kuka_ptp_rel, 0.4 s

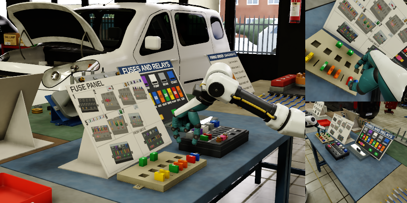R joints 35 7 83 -9 -86 25, 587 -324 98, -5 3 -100, 87 -48 -5, 24, tips 15 20 124, 15 74 125, 6 43 74, -10 40 66, -21 39 60. Torso joints 398. Base. Camera 590 918 457, 8 -98 -19, -100 -8 1

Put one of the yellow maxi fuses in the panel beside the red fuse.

PTP_REL {A1 5.14, A2 -11.61, A3 -10.90, A4 -13.09, A5 6.62, A6 4.30}
GRIP(24.2)
